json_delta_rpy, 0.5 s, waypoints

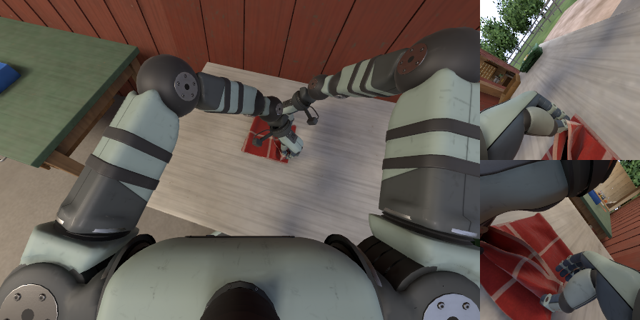R 545 -156 831, -4 -10 -99, 26 96 -11, 45, tips 12 11 105, 18 68 105, 3 68 105, -11 68 102. L 410 -165 831, 0 1 -100, 44 90 1, 0, tips 11 -35 105, 16 -43 106, 3 -43 106, -11 -39 102. Base. Head 0 64. Camera 118 -2 1400, 44 0 -90, 0 -100 0

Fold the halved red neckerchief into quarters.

{"right": {"position": {"x": -2.3, "y": -4.6, "z": 32.3}, "rotation": {"roll": 2.4, "pitch": -1.0, "yaw": -1.4}, "grip": 0.57, "thumb": {"thumb_x": 0.1, "thumb_y": -0.5, "thumb_z": 0.0}, "index": {"index_x": 0.0, "index_y": 0.3, "index_z": 0.0}, "middle": {"middle_x": 0.0, "middle_y": 0.4, "middle_z": 0.0}, "ring": {"ring_x": 0.0, "ring_y": -0.1, "ring_z": 0.0}}, "left": {"position": {"x": 0.1, "y": 0.1, "z": 0.1}, "thumb": {"thumb_x": 2.9, "thumb_y": -20.7, "thumb_z": -8.5}, "index": {"index_x": 0.3, "index_y": 12.2, "index_z": -5.2}, "middle": {"middle_x": 0.6, "middle_y": 7.4, "middle_z": -3.7}, "ring": {"ring_x": 0.0, "ring_y": -0.8, "ring_z": 0.0}}, "base": {"forward": 0.0, "left": 0.1, "turn_left": 0.0}, "head": {"pan": 0.0, "tilt": -0.1}}
